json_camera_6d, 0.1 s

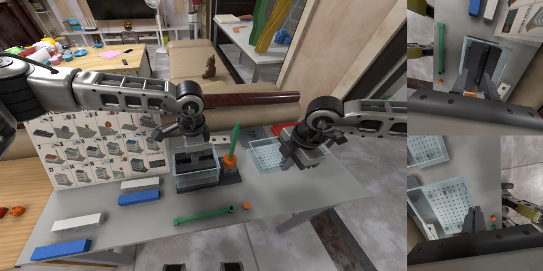R 255 95 475, 0 67 74, 22 72 -65, 3. L -30 63 474, 0 67 74, -19 -73 66, 34. Base. Camera 1315, 0 -68 -74
{"right": {"position": [0.255, 0.095, 0.475], "rotation": [0.975, -0.163, 0.148, 0.220, 0.723, -0.655], "gripper": 0.003}, "left": {"position": [-0.030, 0.063, 0.474], "rotation": [-0.982, 0.140, -0.126, -0.189, -0.725, 0.662], "gripper": 0.034}, "base": [0.000, 0.000, 0.000]}

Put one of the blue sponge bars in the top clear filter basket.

{"right": {"position": [0.224, 0.107, 0.433], "rotation": [0.976, -0.160, 0.147, 0.217, 0.720, -0.659], "gripper": 0.000}, "left": {"position": [-0.054, 0.055, 0.478], "rotation": [-0.982, 0.136, -0.131, -0.189, -0.725, 0.662], "gripper": 0.039}, "base": [0.000, 0.000, 0.000]}
